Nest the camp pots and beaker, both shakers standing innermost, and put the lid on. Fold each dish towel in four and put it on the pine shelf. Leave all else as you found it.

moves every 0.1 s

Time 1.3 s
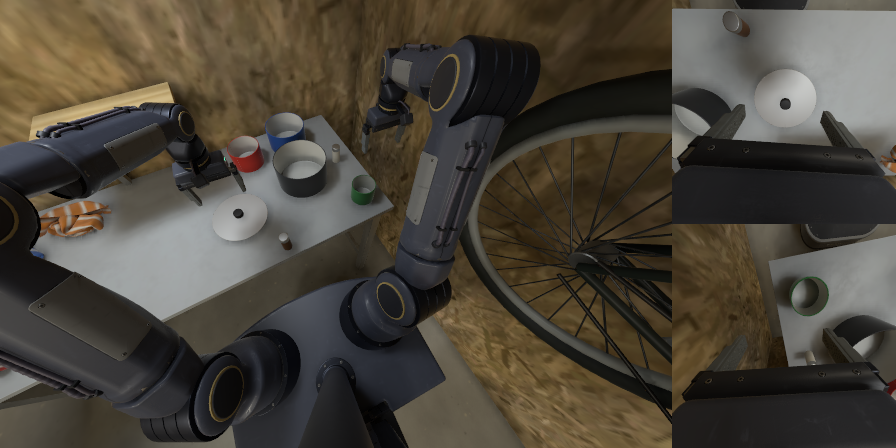C561 R538623394500600500409500459110e546535322 L422624344500600500409500459110e419536272 E476561

R500499499 L500499499
E509498
E532491
E565482
E599473
E626466
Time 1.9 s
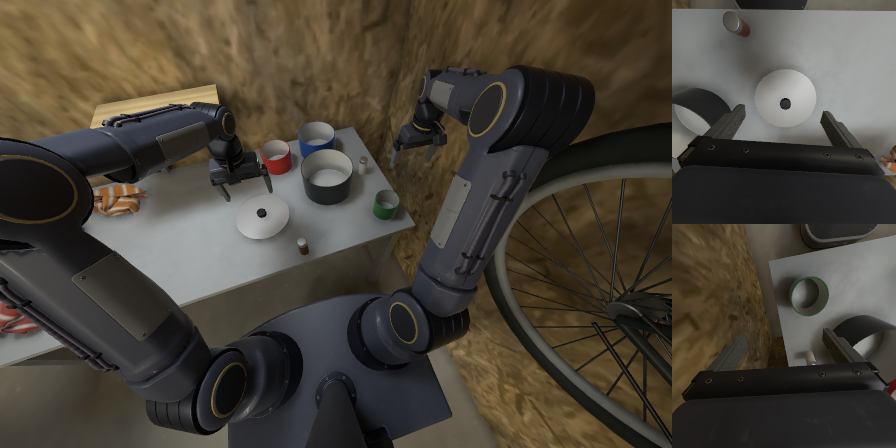C557 R569624383500600500402500478110e562536310 L446625357500600500402500478110e428537286 E488558

E642461
E643461
E631464
E607471
E571481
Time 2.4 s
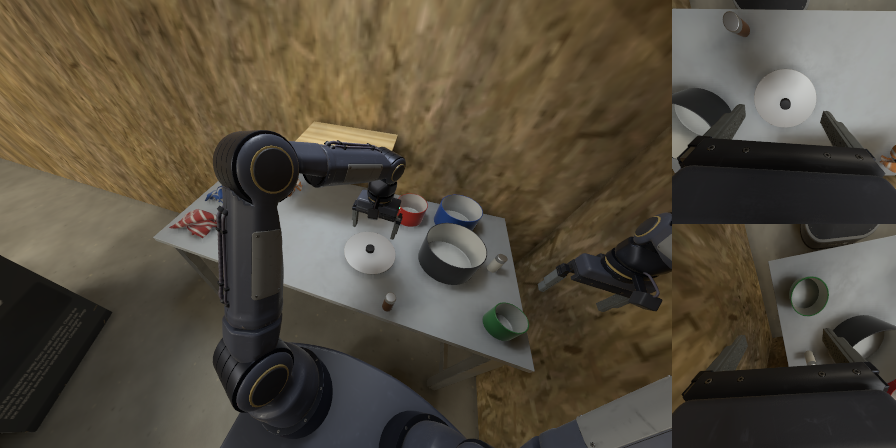C546 R648628303500600500411500545110e597540251 L537628362500600500411500545110e478540318 E527547

hold
hold
hold
hold
hold
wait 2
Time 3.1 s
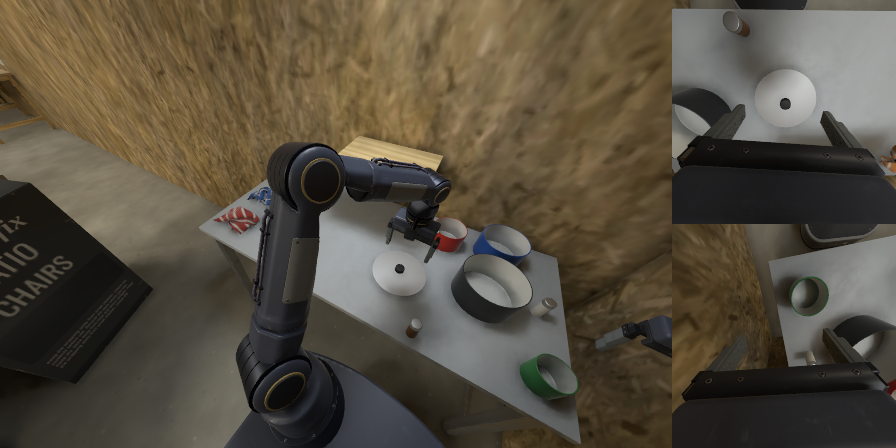C544 R657628282500600500417500557110e598540238 L554629355500600500418500557110e490541320 E535545

E488500
E462502
E428505
E398508
E381509
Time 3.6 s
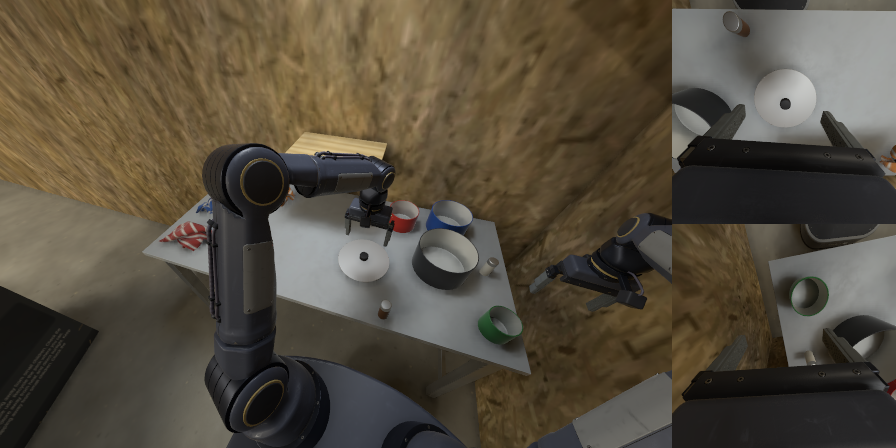C545 R641628316500600500407500537110e594540260 L525628364500600500407500537110e470540315 E522546

E383509
E403507
E437505
hold
hold
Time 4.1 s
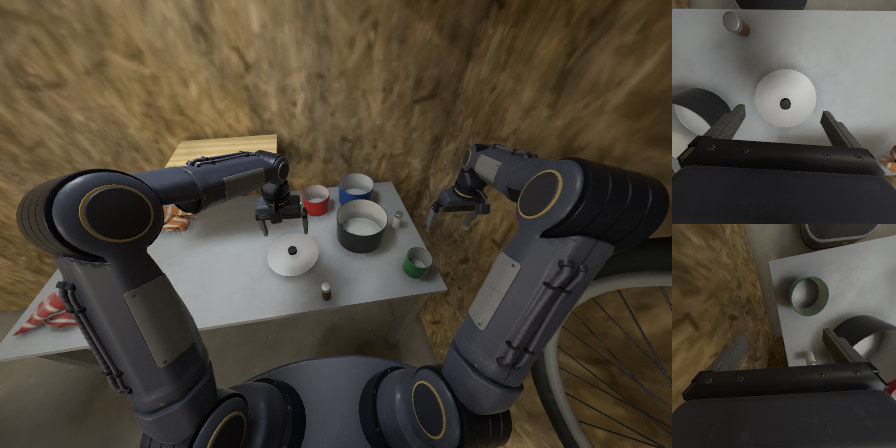C547 R589627369500600500400500491110e572539298 L463628361500600500400500492110e436540293 E496548

hold
hold
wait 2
B501500500
B509500500
B524500500
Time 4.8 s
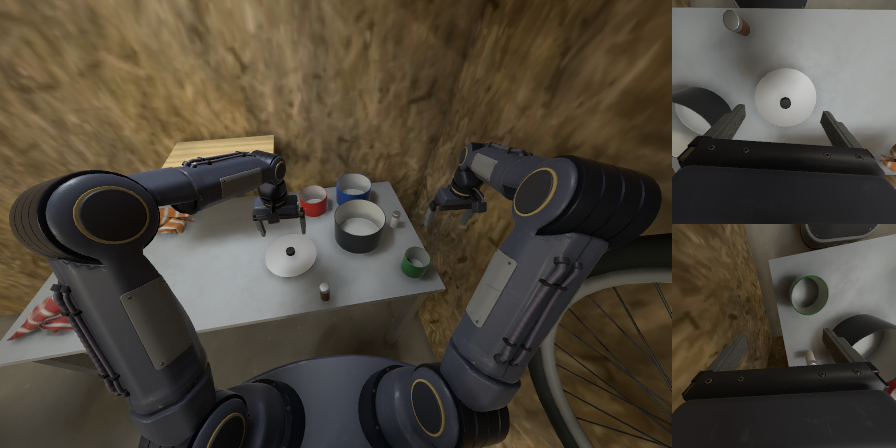C547 R587627371500600501400500490110e571539299 L462627361500600500400500490110e435540292 E495548

B539500500
B548500501
B547500501
B539500500
B525500500
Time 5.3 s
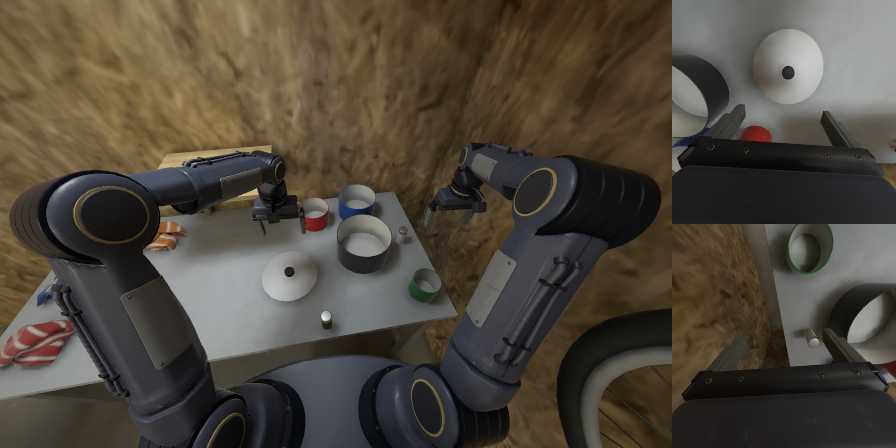C548 R587628370500600500400500490110e571539296 L462628359500600499400500490110e435540289 E495548

hold
hold
hold
hold
hold
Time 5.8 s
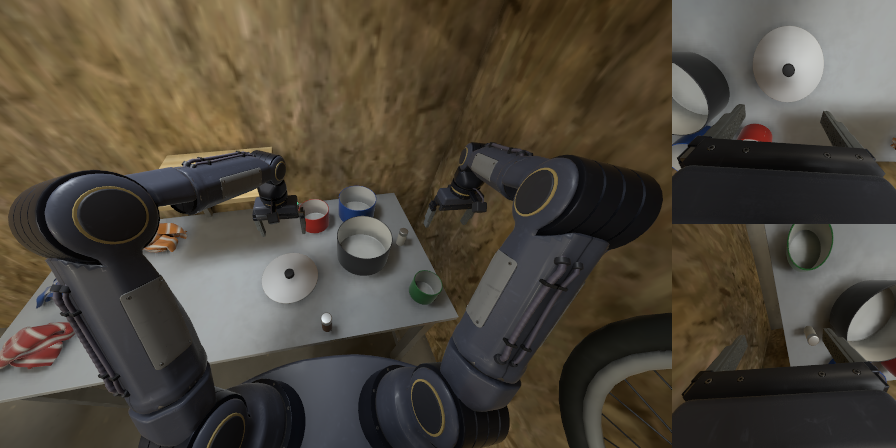C547 R587627370500600500400500490110e571539299 L462628360500600500400500490110e435540292 E495548

R497500501500502500500
R493499503500505500492 L500498498
R487500508500509500500
R481501513500513500484
R477502517500516500500 L499500499
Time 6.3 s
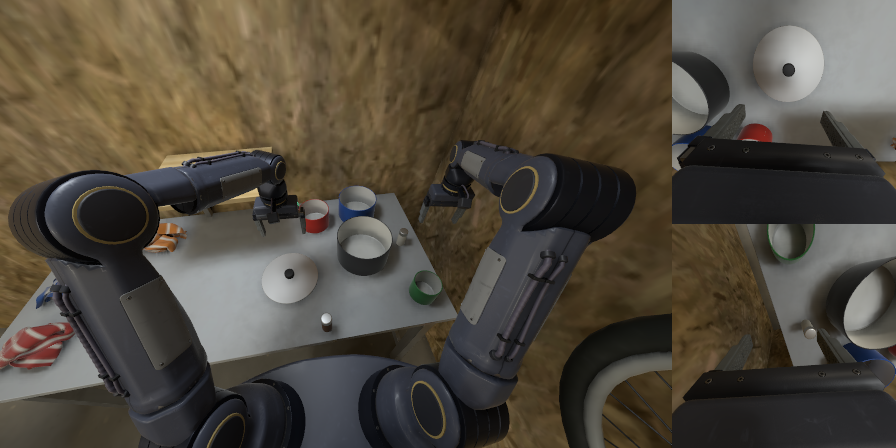C547 R581628374500600500400500505094e568540302 L462627360500600500400500490110e435540292 E495548

R476502518500517500493
R475502518501518500500
R475502518501518500493
R475503518500518500500
R475503518500518500493
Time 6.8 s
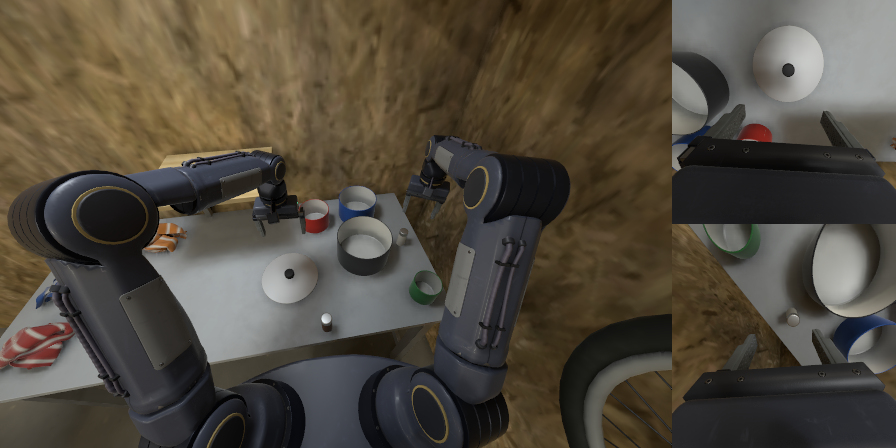C547 R569629384500600500407500536074e561544310 L462628360500600500400500490110e435540292 E495548

R475502518500518500500
R475502518500518500492
R476502518500517500500
R475503518501518500493
R475502518501518500500
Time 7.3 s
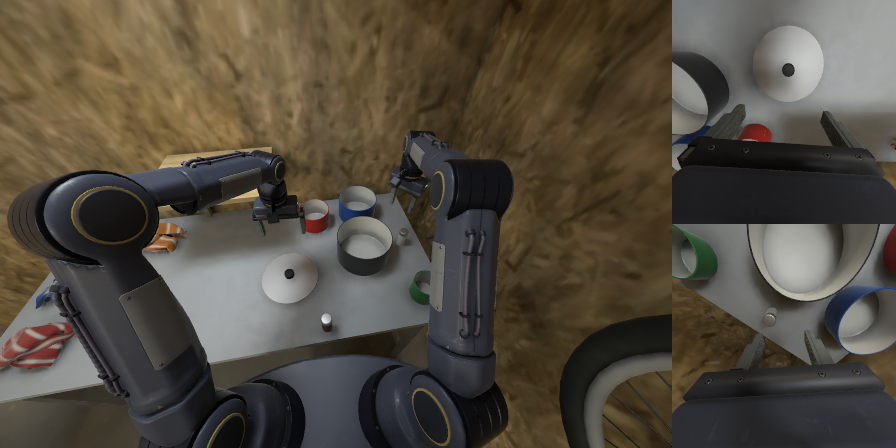C547 R556631394500600500423500564058e552550317 L462628360500600500400500490110e435540292 E495548

R475502519500518500493
R476502519500518500500
R474503519500518500492
R474503518500518500500
R476503517500518500495
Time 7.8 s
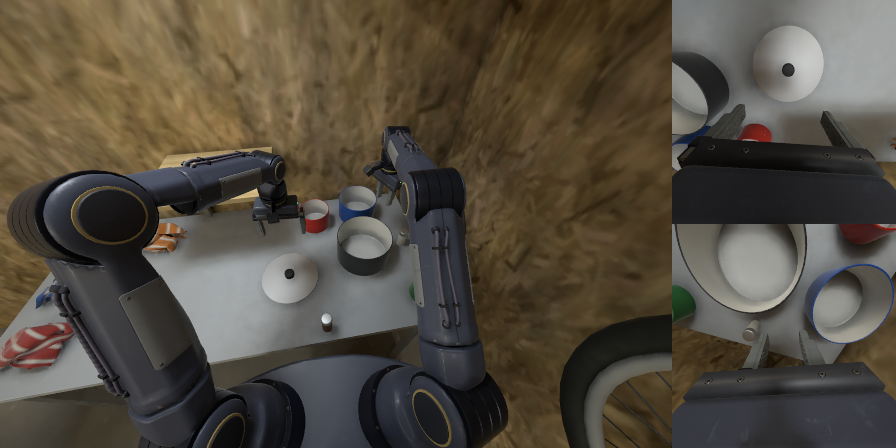C547 R543633404500600499448501585038e544560325 L462628360500600500400500490110e435539292 E495548

R476505517501517500500
R477509516501514500500
R478517513500510500500
R481523510500506500500
R485522506
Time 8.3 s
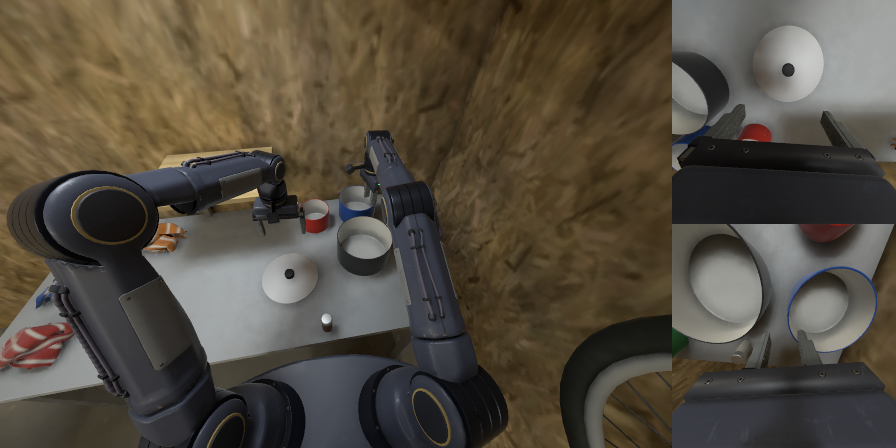C548 R533639411500600499465501593038e538574333 L462628360500600500400500490110e435539291 E495548

R491515503501500500497
R496507500501500500497
R499502499
hold
hold
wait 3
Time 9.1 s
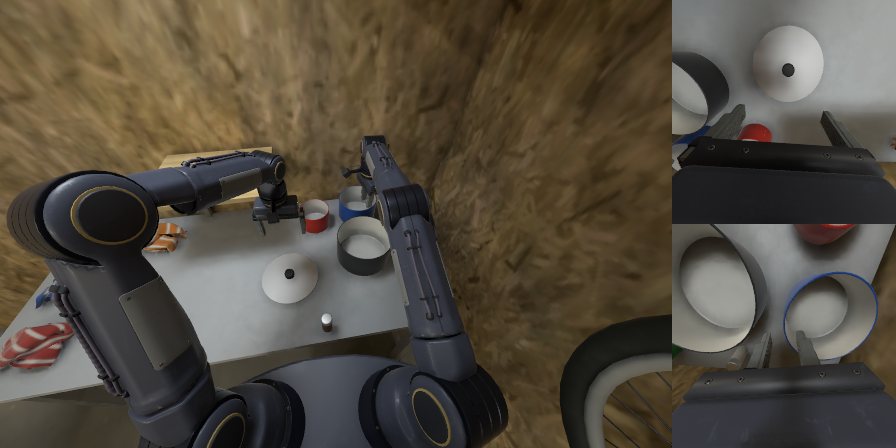C547 R530644412500600500465500594035e536576334 L462628360500600500400500490110e435539291 E495548

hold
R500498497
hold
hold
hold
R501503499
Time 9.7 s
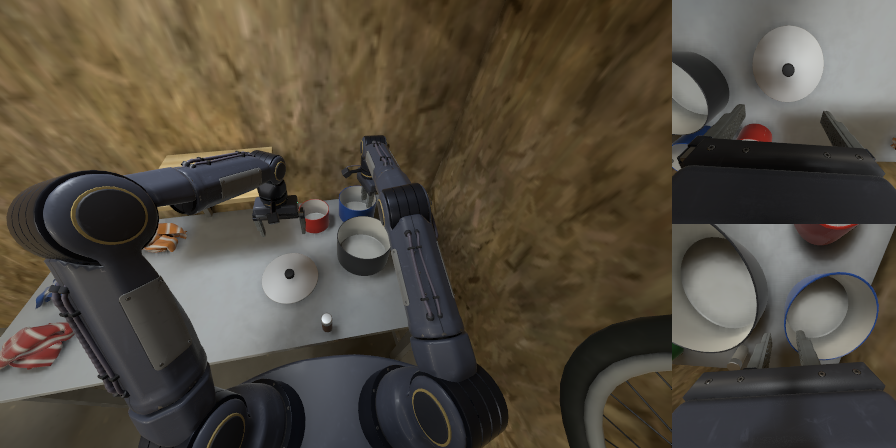C547 R530643411500600500465500594035e536575333 L462628360500600500400500490110e435539291 E495548

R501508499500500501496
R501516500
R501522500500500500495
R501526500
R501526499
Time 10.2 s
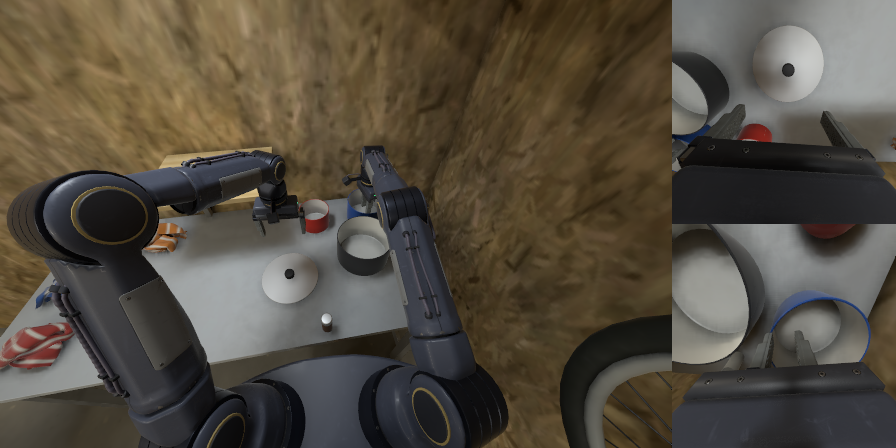C548 R531652412500600500465500594030e536579335 L462628360500600500400500490110e435539291 E495548

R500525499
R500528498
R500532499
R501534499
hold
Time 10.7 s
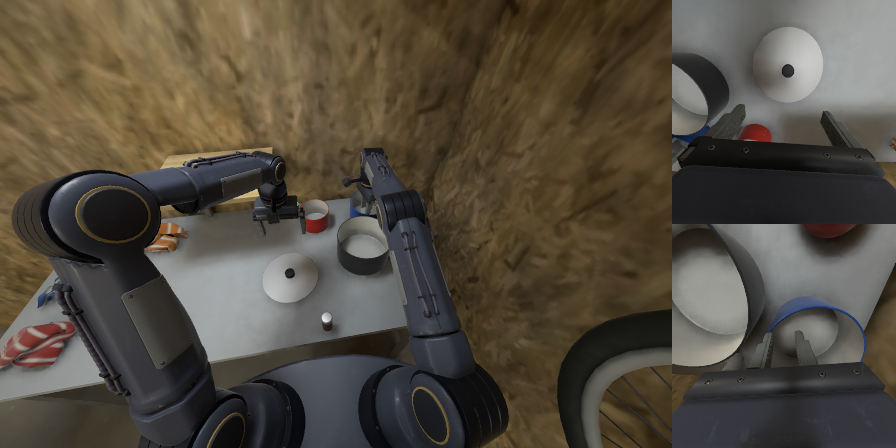C547 R531654413500600499465500594031e537582338 L462628361500600500400500490110e436540294 E495548

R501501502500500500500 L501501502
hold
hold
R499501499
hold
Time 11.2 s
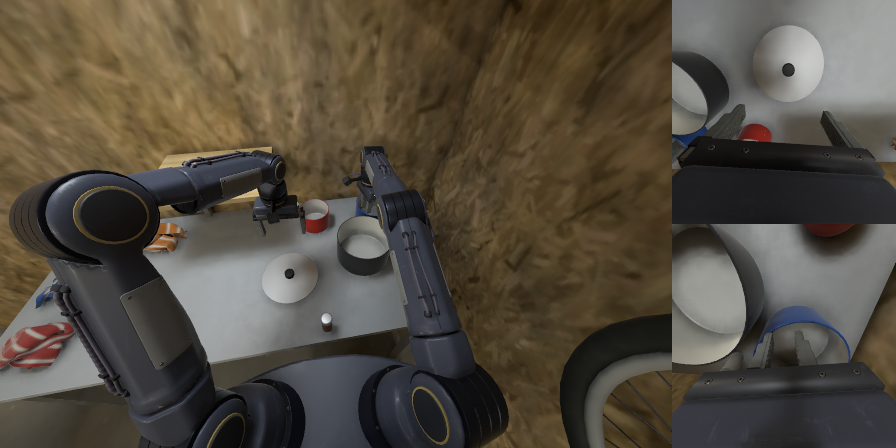C547 R531653413500600499465501594030e537581336 L462628360500600500400500490110e435540292 E495548

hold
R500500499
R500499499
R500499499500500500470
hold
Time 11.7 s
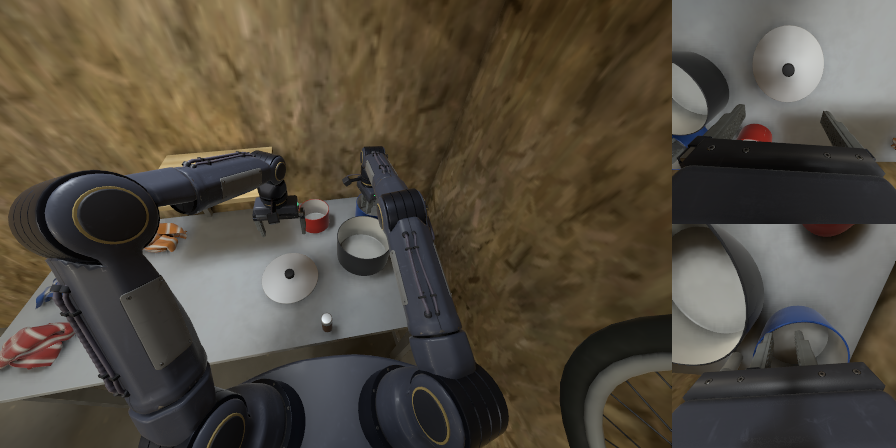C547 R531653412500600499465501594030e537581336 L462628360500600500400500490110e435540292 E495548

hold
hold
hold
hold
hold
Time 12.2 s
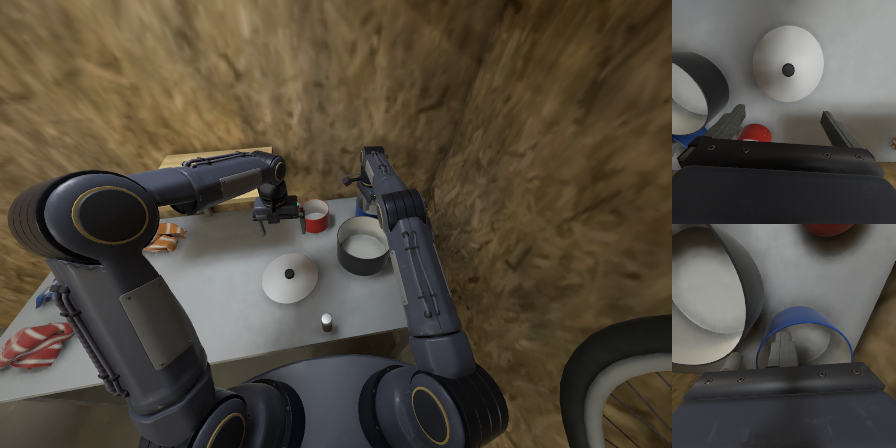C548 R531653412500600499465501594000e537581336 L462628360500600500400500490110e435540292 E495548

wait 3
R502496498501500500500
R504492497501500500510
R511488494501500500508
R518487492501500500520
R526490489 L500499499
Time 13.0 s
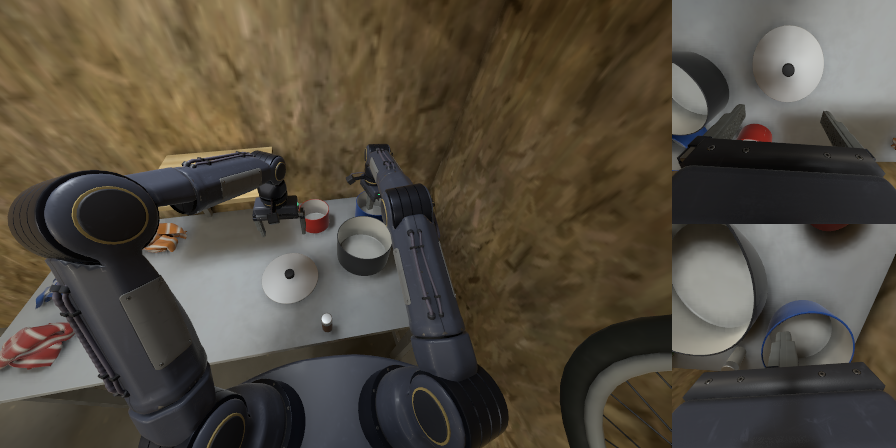C548 R535649411500600500465500594000e539575333 L462628360500600500400500490110e435540292 E495548

R530495487500500500530
R529500487
R526503488500500500519
R518504491
R510504495
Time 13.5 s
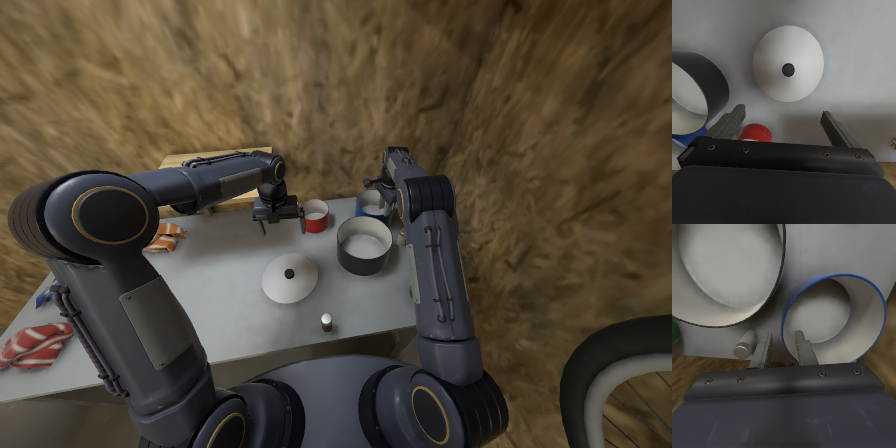C547 R547649406500600501465499594032e545567330 L462628360500600500400500490110e435540292 E495548

hold
hold
hold
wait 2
R500502499
R500504499
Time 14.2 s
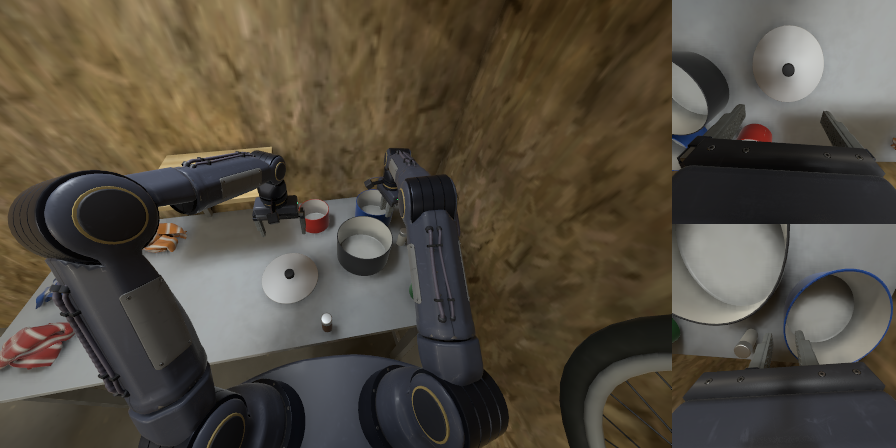C547 R549650405500600501465499594032e545568330 L462628360500600500400500490110e435540292 E495548

R500506499
R499505499
R499506498
R500506498
R500506499
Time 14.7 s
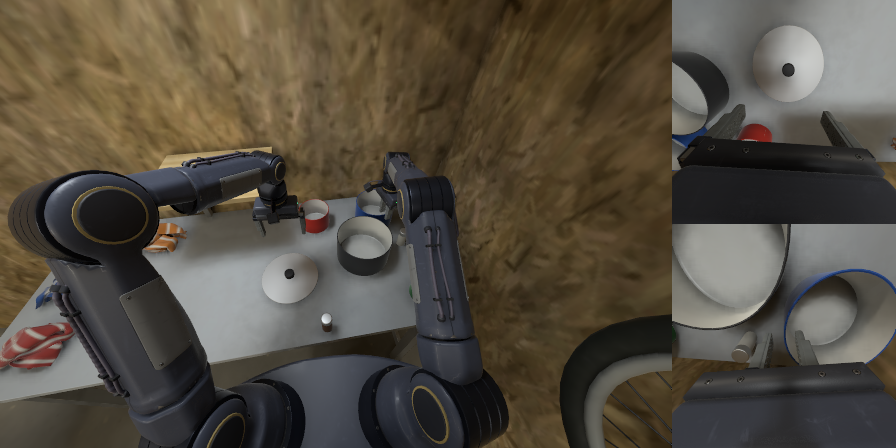C547 R549654405500600500465500594032e545569331 L462628360500600500400500490110e435540292 E495548

R500505500
R500505499
R500505499
R500505499
R500505499
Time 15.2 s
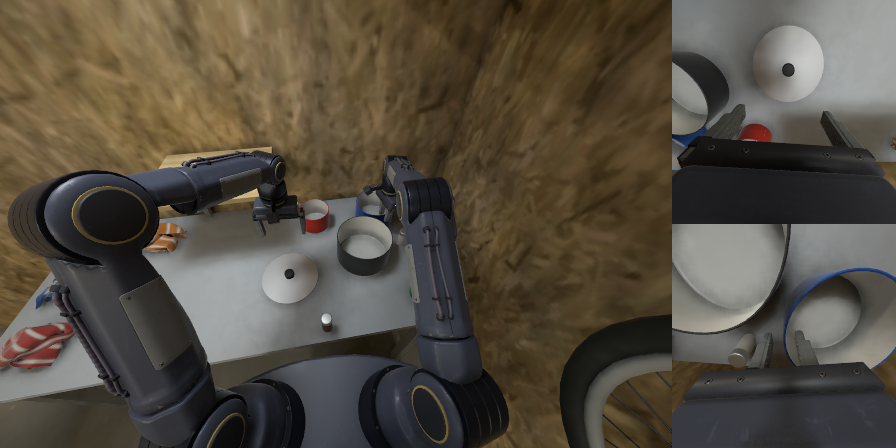C547 R549657405500600500465500594032e545570332 L462628360500600500400500490110e435540292 E495548

R500505499
R500505499
R500505499
R499505499
R499506499
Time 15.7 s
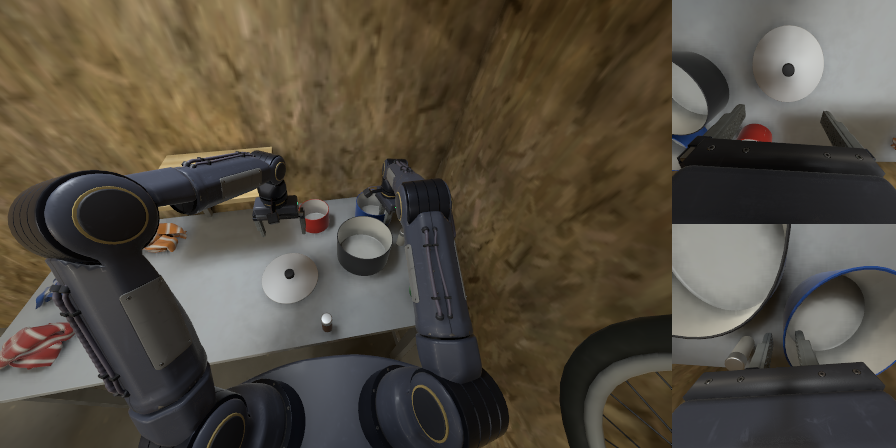C547 R549660406500600500465500594032e545571332 L462628360500600500400500490110e435540292 E495548

R500506499
R500504499
hold
R499500499
hold
hold
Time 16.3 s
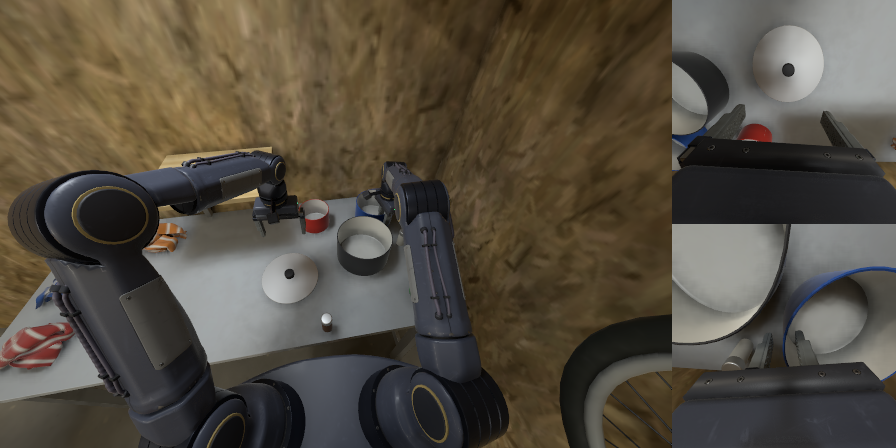C547 R548662406500600500465500594032e544572333 L462628360500600500400500490110e435540292 E495548

R500499499500500500468
hold
hold
hold
hold
R500500498499500500500
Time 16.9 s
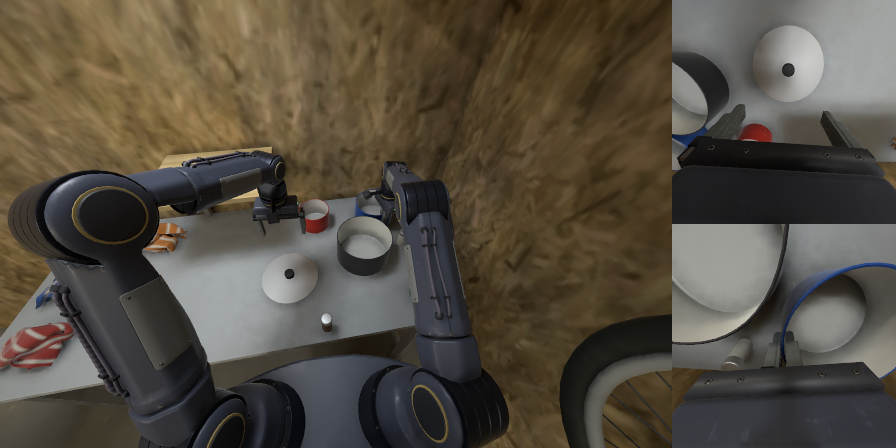C547 R548662406500600501465499594005e544572333 L462628360500600500400500490110e435540292 E495548

hold
hold
R500496498
R500491498
R500482499
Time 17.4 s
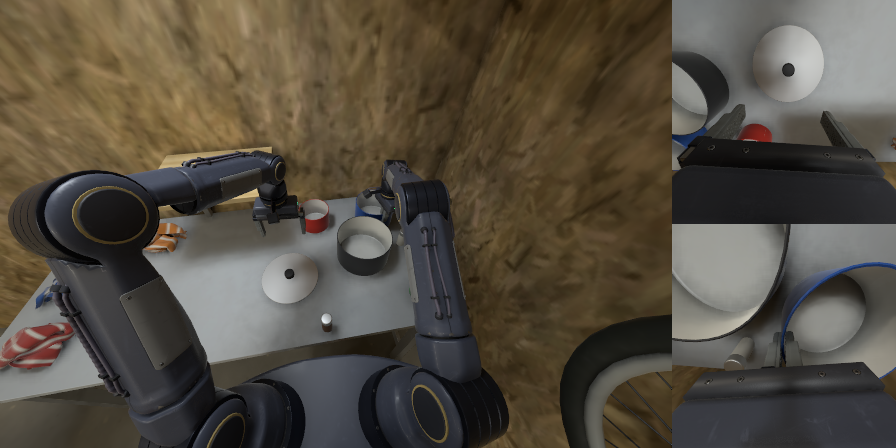C548 R548660405500600499465501594005e544572333 L462628360500600500400500490110e435540292 E495548

R500472500
R500465500
R500463499
R500463500
R499464500
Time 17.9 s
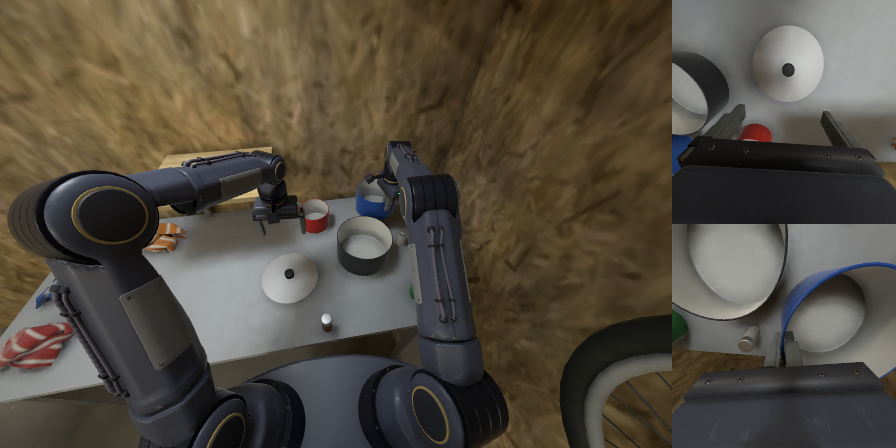C548 R548645406500600499465501594005e545566330 L462628360500600500400500490110e435540292 E495548

R499464500500500499500
R499464498
R499467496
R498471491
R494481483
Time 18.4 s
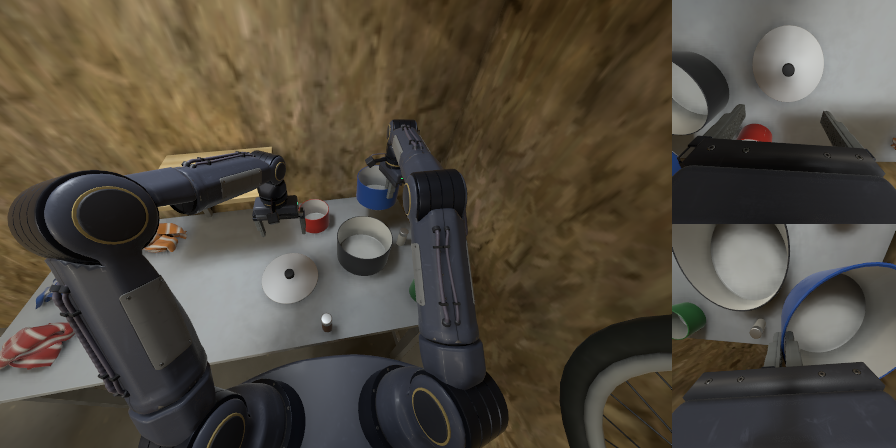C548 R548627403501600499465501594005e545562326 L462628360500600500400500490110e435540292 E495548

R491488475
R489495469
R489497466
R489498465
R489498465e495477474
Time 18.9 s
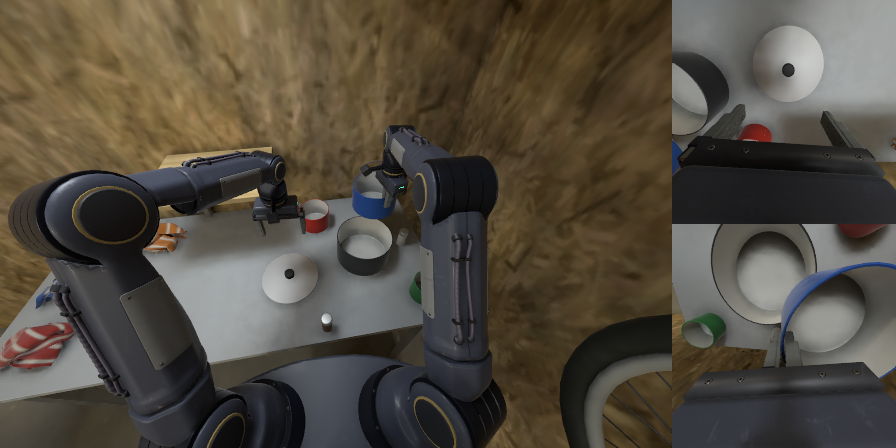C547 R543626388501600499465501594005e544547314 L462628360500600500400500490110e435540292 E495548

R488498465e496479475
R488498466e498481476
R489498466
R489498465
R489498465
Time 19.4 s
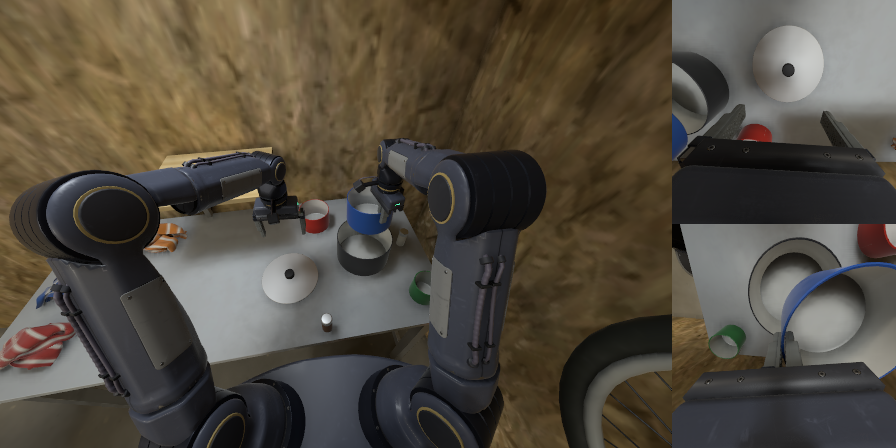C547 R537626372501600499465501594005e543537300 L462628360500600500400500490110e435540292 E495548

R489499467
R490501471
R492503474
R495504484
R497504492
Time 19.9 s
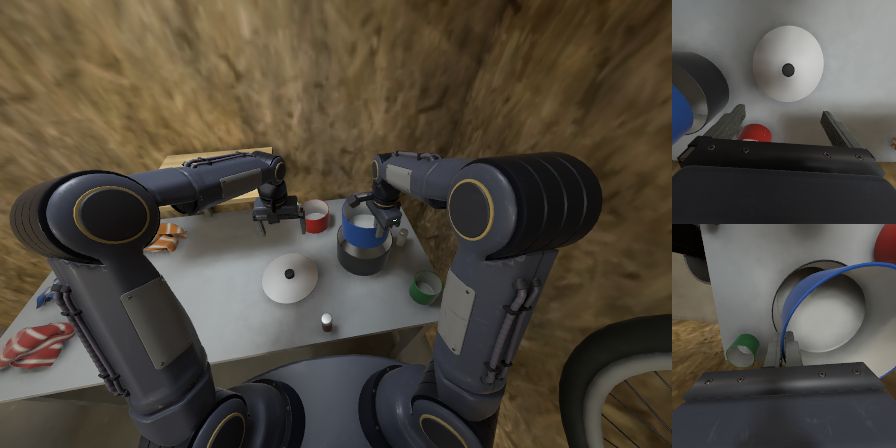C547 R533628359501600499465501594005e545533291 L462628360500600500400500490110e435540292 E495548

R499503497
hold
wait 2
R500500499
R500502499
R500504499
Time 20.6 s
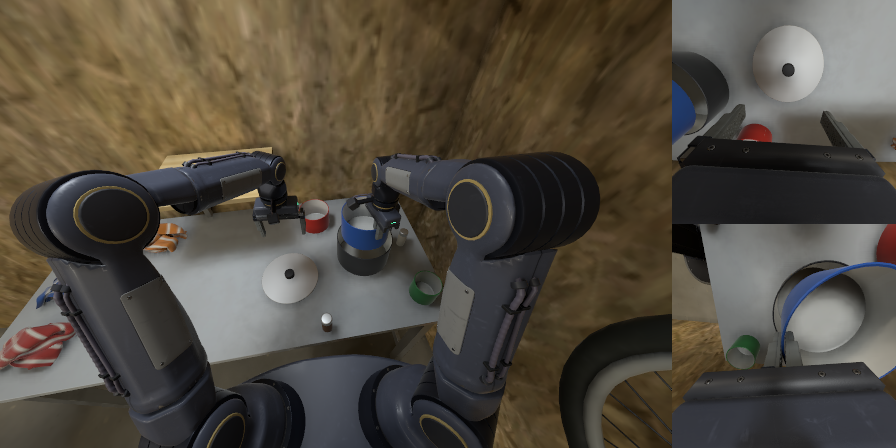C547 R533629358501600499465501594005e545533291 L462628360500600500400500490110e435540292 E495548

R500504499
R500505499
R500505499
R500505499
R500505499501500501500
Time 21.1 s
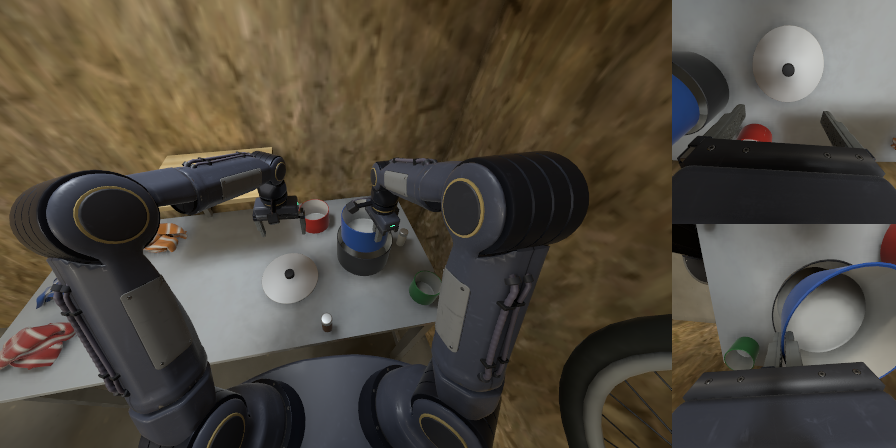C547 R533632358501600499465502594005e544533292 L462628360500600500400500490110e435540292 E495548

R500504499
R500504499
R500504499
R500505499
R500505499
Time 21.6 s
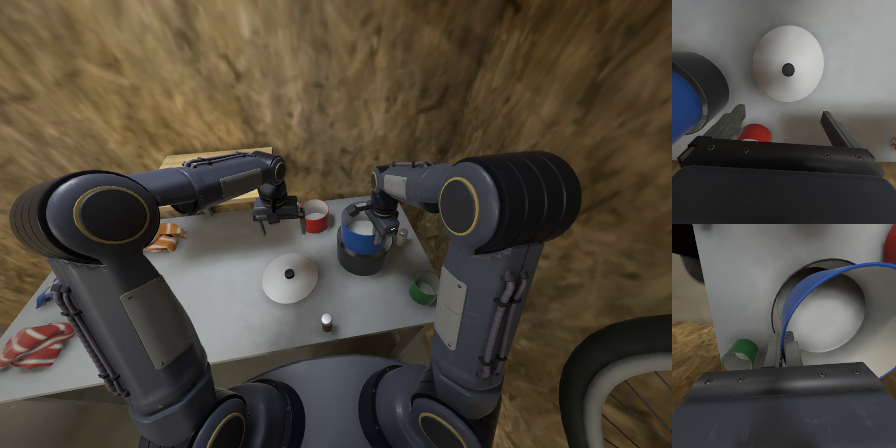C547 R533635358500600499465501594005e544534294 L462628360500600500400500490110e435540292 E495548

R500505499
R500505499
R500505499
R500504500
R500504500
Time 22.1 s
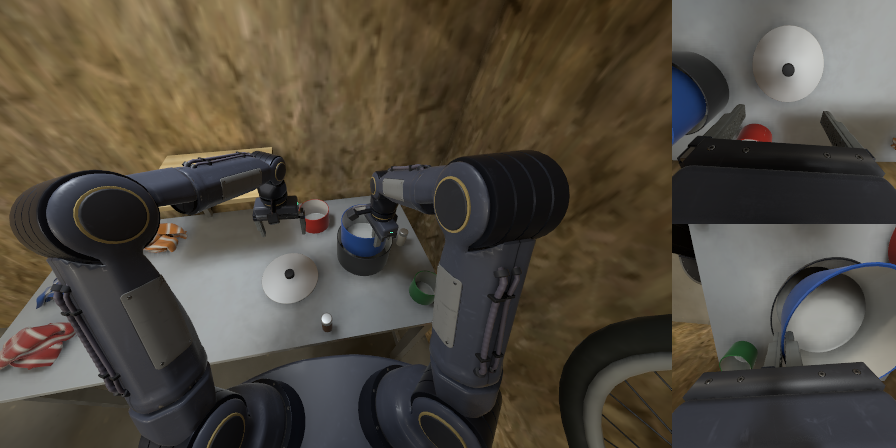C547 R533638358500600499465501594005e543535295 L462628360500600500400500490110e435540292 E495548

R500504499
R500505499501500500500
R500505499
R500505499
R500504499
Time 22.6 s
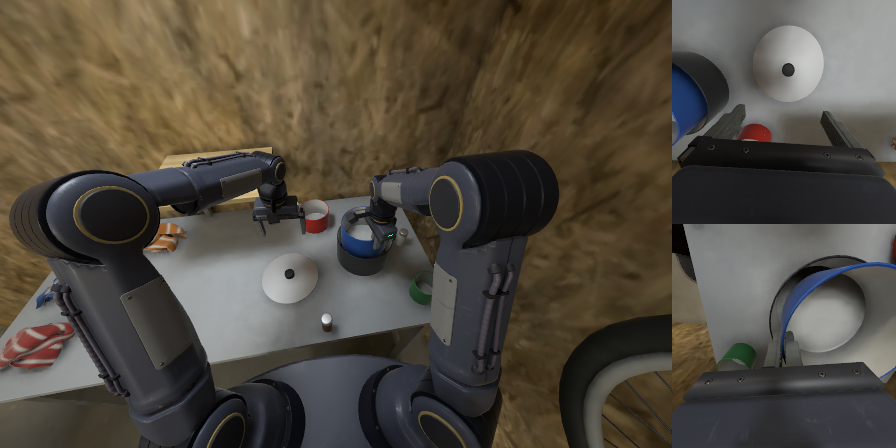C547 R533641358501600499465501594005e542536296 L462628360500600500400500490110e435540292 E495548

R500504499
R500505499
R501505499
R501505499
R500505499
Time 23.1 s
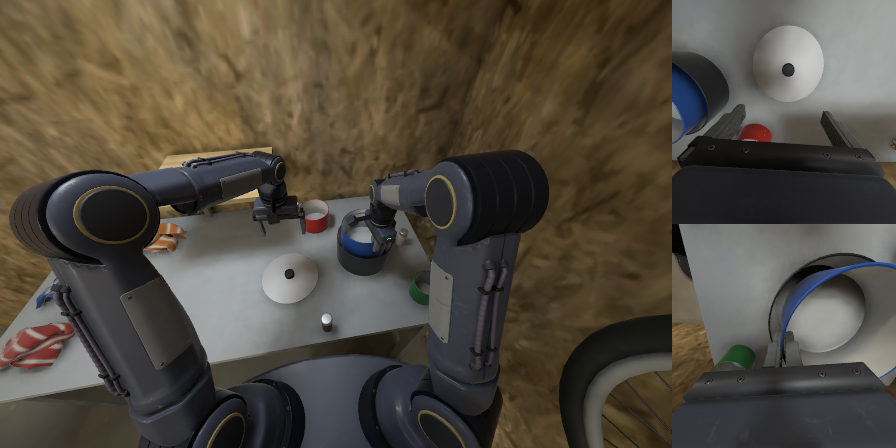C547 R533644358500600499465501594005e542536298 L462628360500600500400500490110e435540292 E495548

R500505499
R500504500
R500504500
R500504499
R500505499
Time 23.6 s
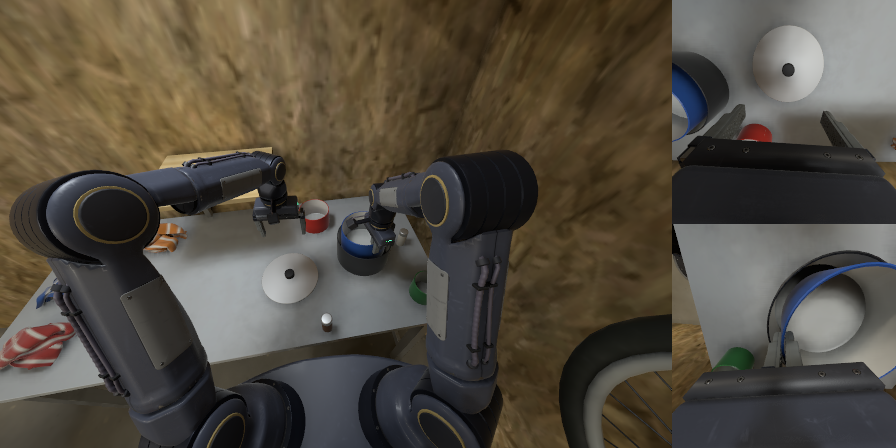C547 R533648358500600499465501594005e541538300 L462628360500600500400500490110e435540292 E495548

R500505499
R500505499
R500504499501500501500
R500504499
R500505500
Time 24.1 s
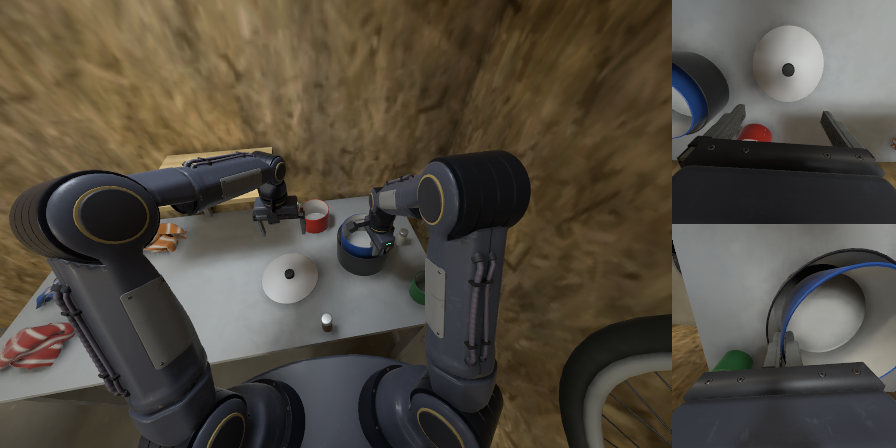C547 R533651358500600500465500594005e541538301 L462628360500600500400500490110e435540292 E495548

R500505499
R500505499
R500504499
R500505500
R500505500
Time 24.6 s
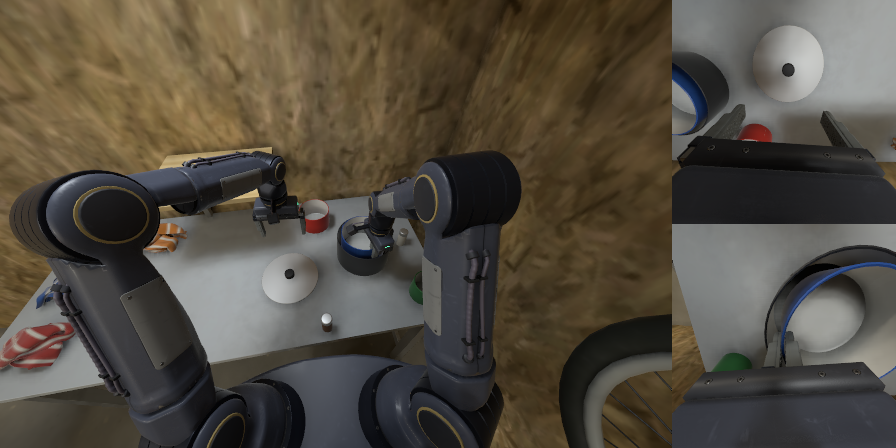C547 R533654359500600500465500594005e540540303 L462628360500600500400500490110e435540292 E495548

R501505499
R501504499
R500504499
R499504499
R500505499
